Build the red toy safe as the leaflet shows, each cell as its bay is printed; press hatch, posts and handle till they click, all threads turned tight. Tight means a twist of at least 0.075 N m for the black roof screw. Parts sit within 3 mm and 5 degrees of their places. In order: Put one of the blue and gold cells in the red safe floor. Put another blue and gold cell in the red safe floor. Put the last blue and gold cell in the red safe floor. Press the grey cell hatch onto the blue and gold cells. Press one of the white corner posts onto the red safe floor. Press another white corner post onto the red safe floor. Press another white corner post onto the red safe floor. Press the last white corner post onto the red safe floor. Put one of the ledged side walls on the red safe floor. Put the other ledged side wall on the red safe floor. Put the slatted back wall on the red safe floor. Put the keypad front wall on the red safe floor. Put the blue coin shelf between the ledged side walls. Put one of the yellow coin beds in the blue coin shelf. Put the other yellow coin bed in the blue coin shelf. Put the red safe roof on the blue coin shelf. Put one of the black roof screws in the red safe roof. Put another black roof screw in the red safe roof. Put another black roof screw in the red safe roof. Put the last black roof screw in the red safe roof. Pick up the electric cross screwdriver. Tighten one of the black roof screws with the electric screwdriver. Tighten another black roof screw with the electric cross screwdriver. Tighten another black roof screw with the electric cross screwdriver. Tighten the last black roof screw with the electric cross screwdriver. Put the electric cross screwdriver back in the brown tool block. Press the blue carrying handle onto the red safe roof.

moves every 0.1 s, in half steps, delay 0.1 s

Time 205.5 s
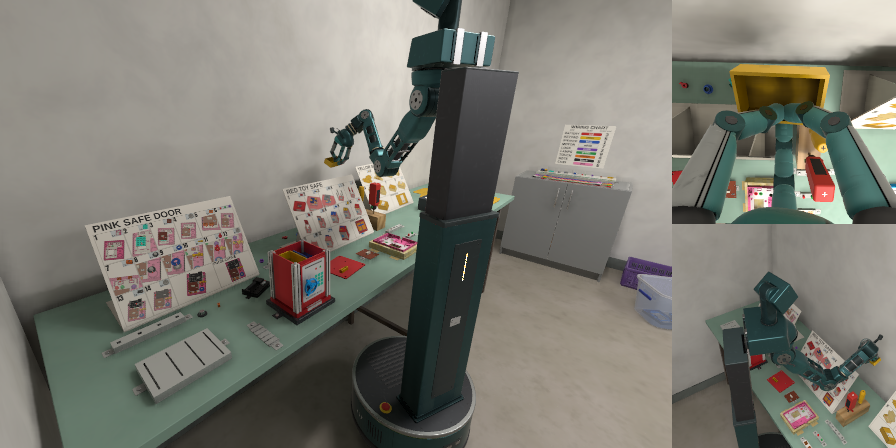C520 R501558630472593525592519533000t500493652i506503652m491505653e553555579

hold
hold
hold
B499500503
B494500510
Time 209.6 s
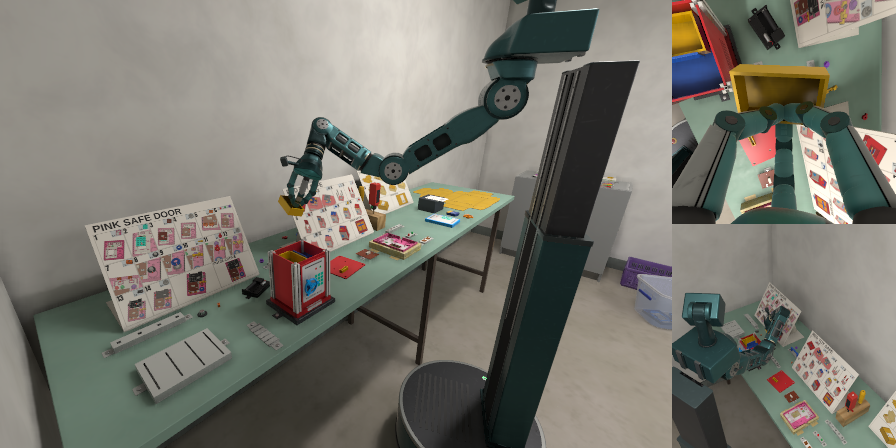C520 R465570486465594498484496599000t500493652i506503652m491505653e544542491

R454528470534420504500
R468520472538416505500
R480514472537414507500
R490512473538416505500
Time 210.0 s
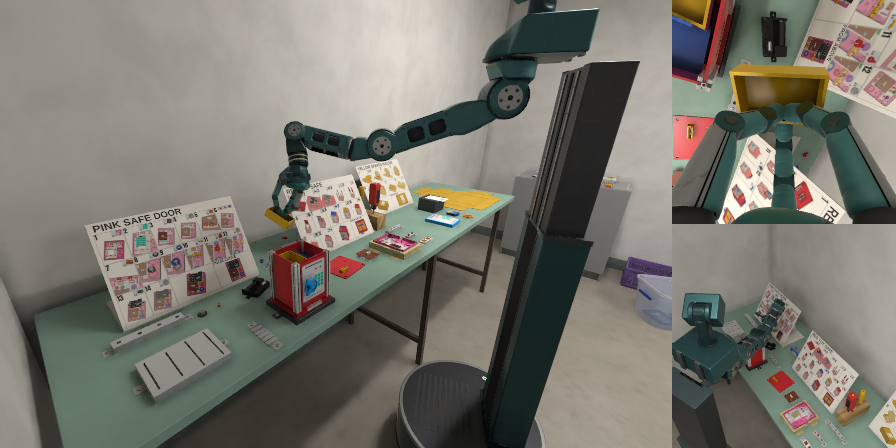C520 R456576480462593500433472569000t500493652i506503652m491505653e532523485

R494506474538416505500
R498502475538416503500
R502500476539418499500
R505498472540418495500
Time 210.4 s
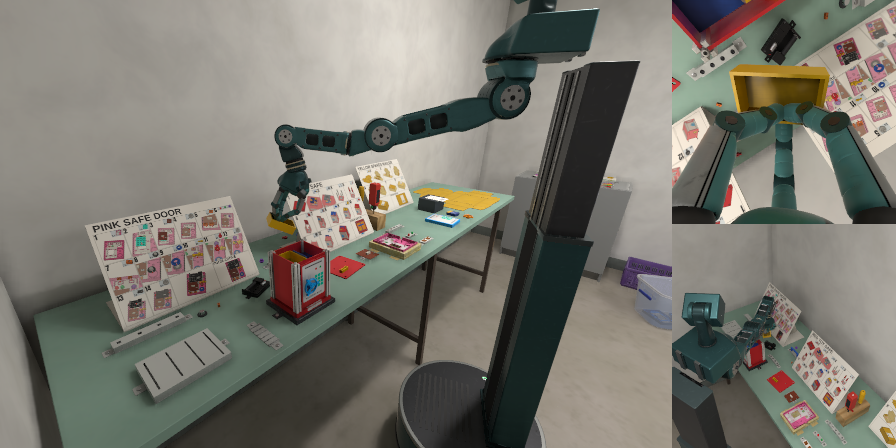C520 R455577476459591501410459517000t500493652i506503652m491505653e529515476

R508500469539418491500
R514502466538416487500
R521502466535418482500
R527506463532418477500
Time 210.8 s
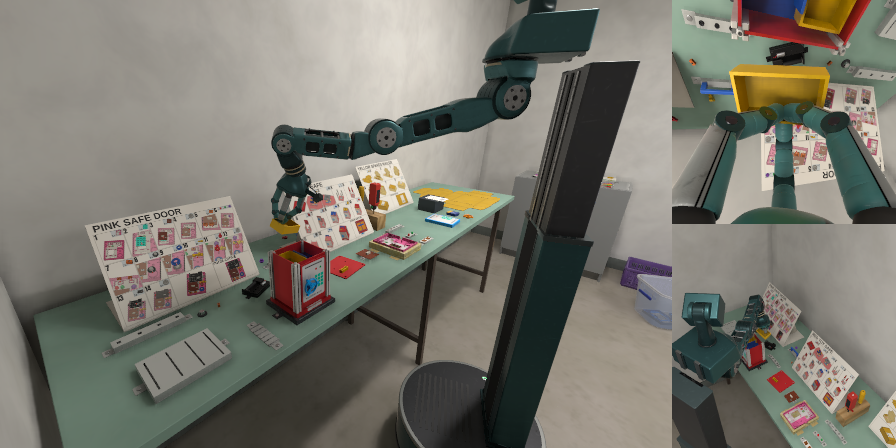C520 R457577468464593503422471445000t500493652i506503652m491505653e529515466

R530506460531418475500
R537508458527416474500
R542508457523414475500
R543510457521416474500
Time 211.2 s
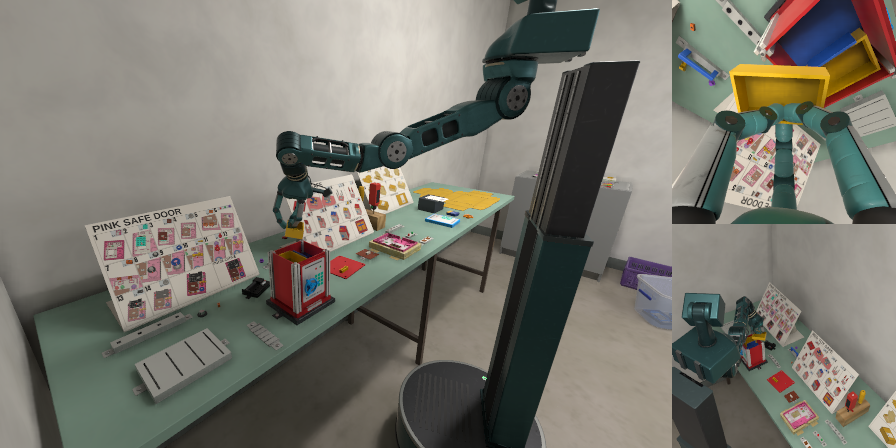C520 R464579460479598505466498406000t500493652i506503652m491505653e534523457

R545512458516418475500
R540514464512432478500
R531518475508450483500
R516518485504470491500
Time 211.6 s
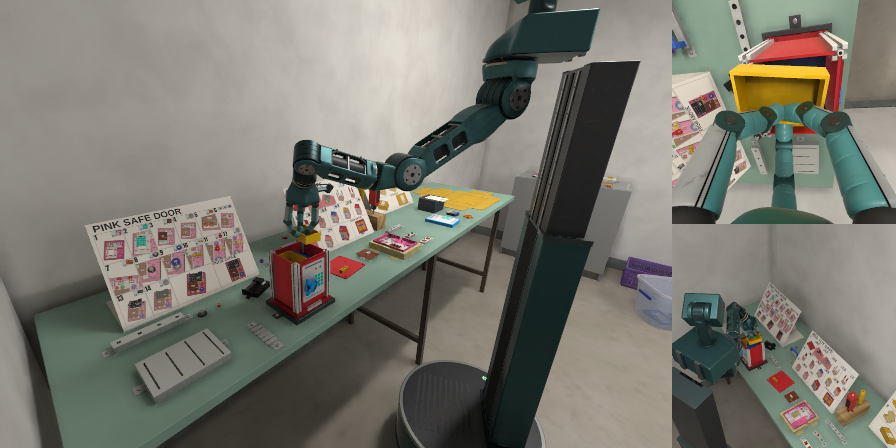C520 R473581453491599508516509402000t500493652i506503652m491505653e542537452

R506518493
R500512498
R500506500500500500500
hold
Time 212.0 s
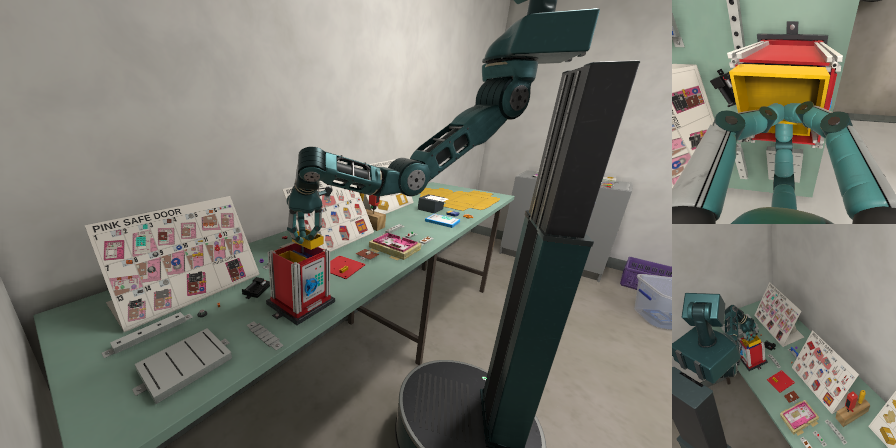C520 R475584451494599509529510405000t500493652i506503652m491505653e545540451

hold
R499504498498500501500
R497508495
R497512497498500501500
R499512498
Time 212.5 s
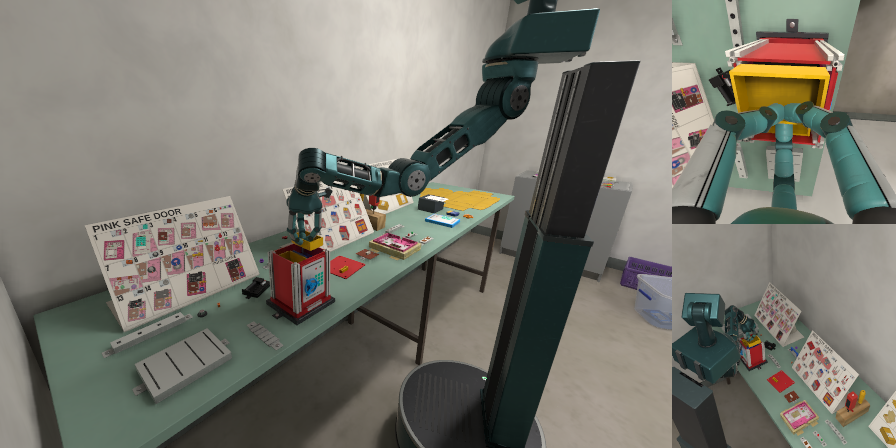C520 R475585450493599508529510405000t500493652i506503652m491505653e545540451

R500518500
R500522500
R500526500
R500526500
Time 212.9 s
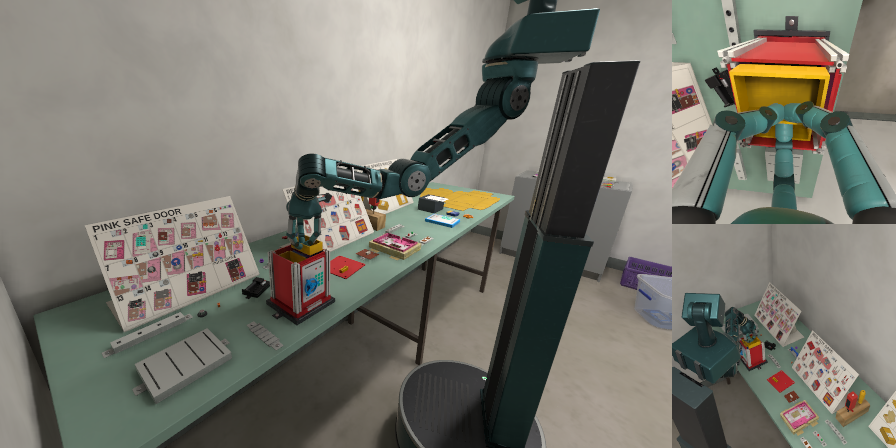C520 R474589450493599507529509405000t500493652i506503652m491505653e545541451

R500518500
hold
R502504500
hold
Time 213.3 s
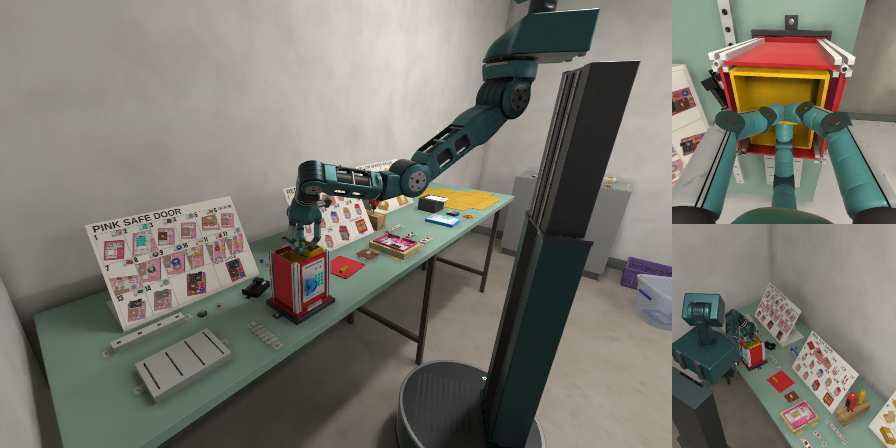C520 R474592450493599507529509405000t500493652i506503652m491505652e546541451

hold
R500506500
R498508500499498498500m518490490
Rt500507496i491495493m513493493
R500506502t500498499i500500498m503498498
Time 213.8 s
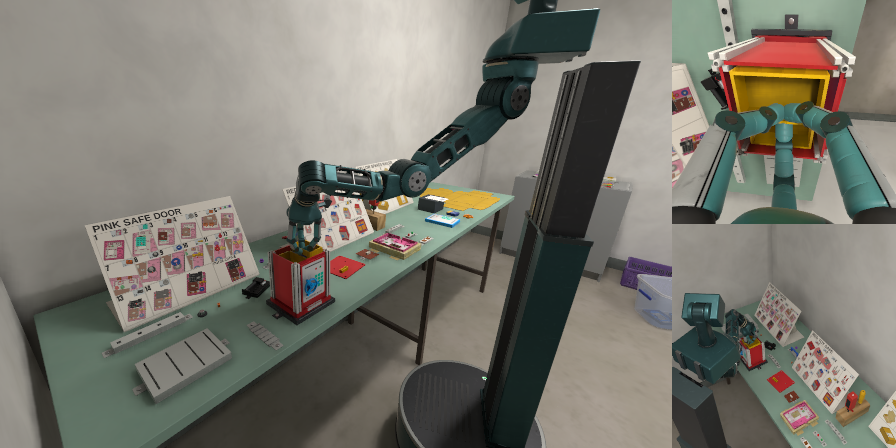C520 R474592450493600507529509405000t500493652i506503652m491505652e545541451

Rt500492501i507504501m496502500
Rt500491501i508504501m495503500
Rt500492502i508505502m495503501
R500502500t500495501m495503502
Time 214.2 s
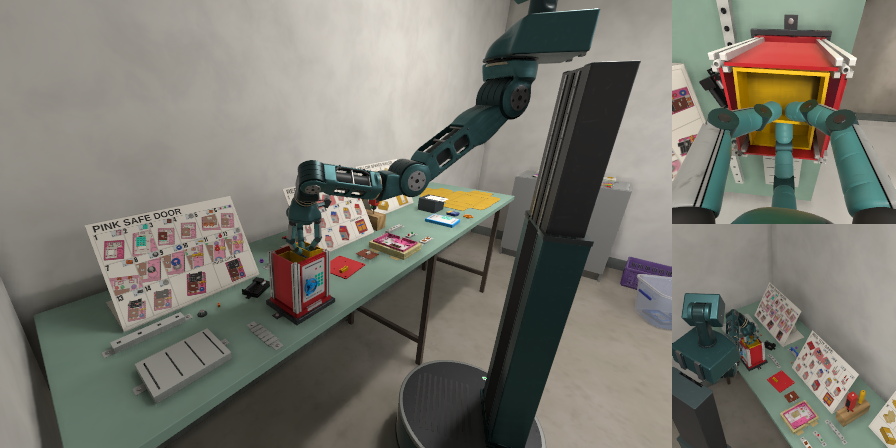C520 R474593450493600506530508405009t500486652i511506652m490506651e545541451

R500498500t500499500i501501500m494503503
R500492500t500501500
R500480500t500502499m499500500
R500474500i499499500m501499500
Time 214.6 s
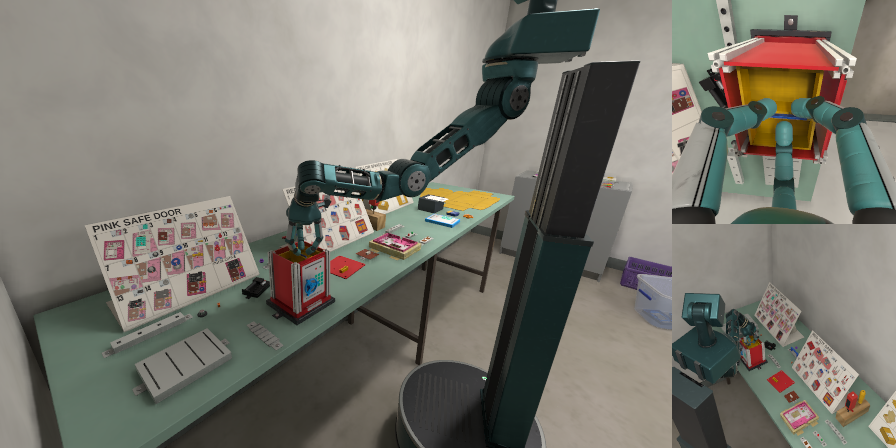C520 R474592450493600506530508405018t500483653i515509653m485509653e545541451

R500480500
Rm501499500
hold
R500500500
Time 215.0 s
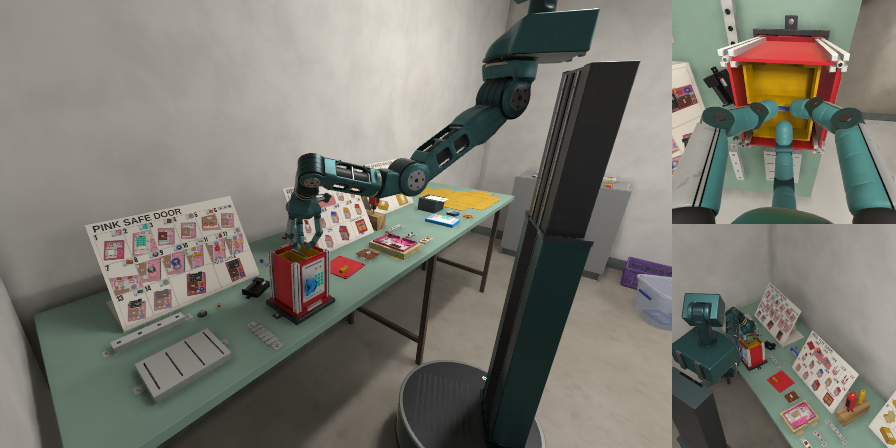C520 R474588450493600506530508405015t500484652i514508653m486508653e545540451

R500496500
R502482500
R502468500
R502474500
hold
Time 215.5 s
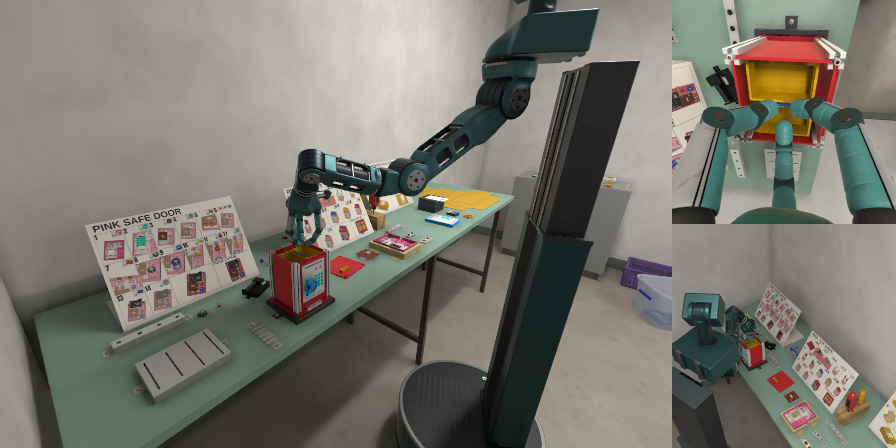C520 R474585450493600506530508405015t500484652i514508653m486508653e545540451

hold
hold
Rt500497502i503502501m497501501
Rt500480506i517510505m483510505
Rt500458506i538522505m462522505
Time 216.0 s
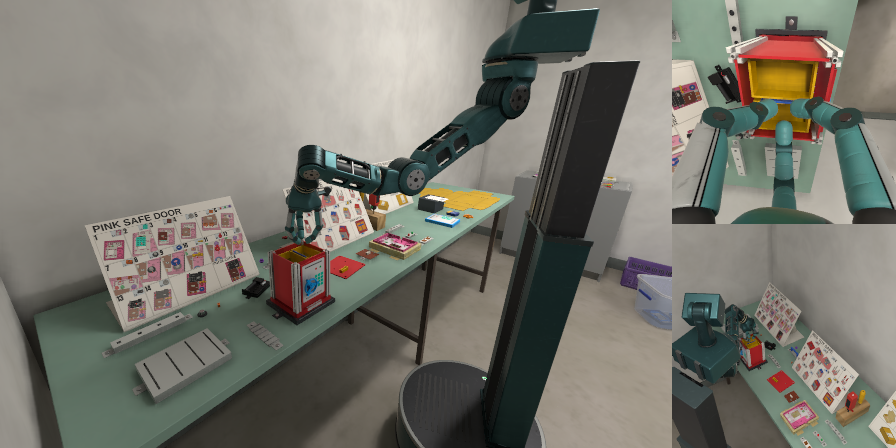C520 R474584450493600506530508405018t500483653i515509653m485509653e545540451

Rt500443500i551529500m449529500
Rt500451495i544526495m456525495
Rt500470494
hold
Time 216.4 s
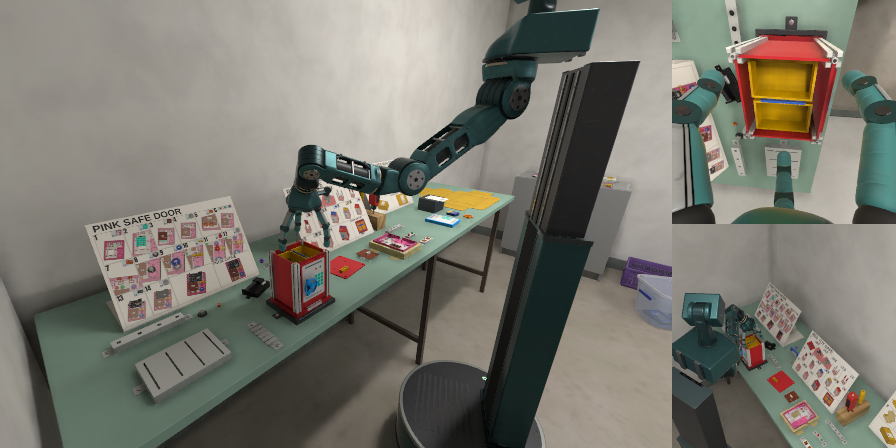C520 R474584450493600506530508405136t500423655i566538655m434538656e545540451

Rt500496498
Rt500499499
hold
R501500515500508500500t500511500i495497500m504498500
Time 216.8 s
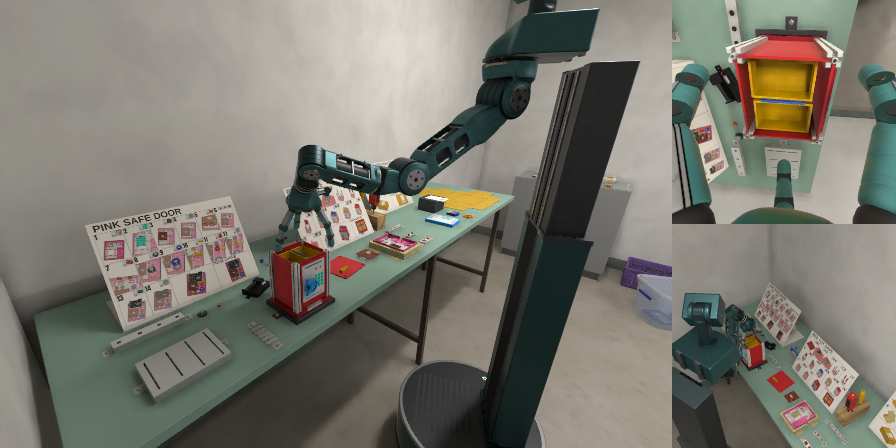C520 R474584450493600506530508405148t500416652i572542653m428542653e545540451

R505500540498522500500t500514500i490494500m509495500
R507506574496540499500i490494500m509495500
R508518601492556498500t500507499i491495499m509495499
R507534613492570500500t500505500i491495500m509495500
